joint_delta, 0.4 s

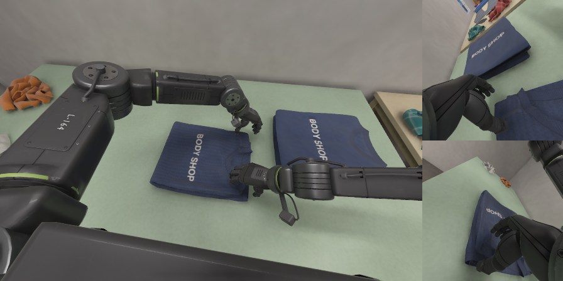R joints 82 56 -112 144 39 -40 36, 312 -60 866, 4 8 -100, 36 93 9, 60, tips 13 3 105, 18 75 105, 3 75 105, -11 76 102, -24 77 91. L joints 87 16 -104 84 90 -44 -2, 524 -61 866, -4 9 -100, -35 93 9, 60, tips 13 -3 105, 18 -76 106, 4 -75 105, -10 -76 103, -23 -76 91. Torso joints 689. Base. Head 9 54. Camera 126 10 1349, 57 9 -81, 15 -99 0

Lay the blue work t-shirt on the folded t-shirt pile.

R432479535504401472579501t500500500i500500500m500500500r500500500l500500500 L511506482508474483567501t500500500i500500500m500500500r500500500l500498499 B500500500
